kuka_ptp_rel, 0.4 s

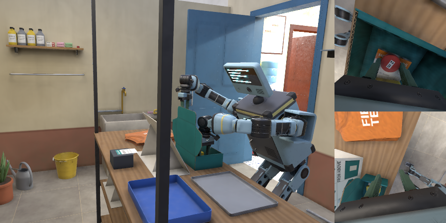R joints 157 48 -101 90 -67 105 -78, 514 -304 258, 0 0 -100, -86 -50 0, 50. L joints 128 18 -96 84 -84 86 -15, 557 59 44, 1 0 -100, 99 17 1, 50. Torso joints 335. Base. Camera 1283 1283 560, -37 -91 -18, -93 37 3

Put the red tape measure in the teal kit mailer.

L: PTP_REL {A1 -0.37, A2 -0.02, A3 -0.17, A4 -0.03, A5 -0.31, A6 -0.32, A7 0.00}
L: GRIP(40.5)
